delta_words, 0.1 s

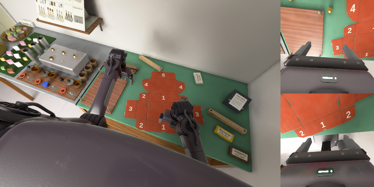R 169 686 206, 0 100 0, 93 0 -36, 110. L -112 668 487, 0 100 0, 93 0 -36, 110. Base. Camera 840, 0 86 51, 100 0 0

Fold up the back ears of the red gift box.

R right 2 near 2 tipaway 0 L right 2 up 1 near 2 tipaway 0 B500500500
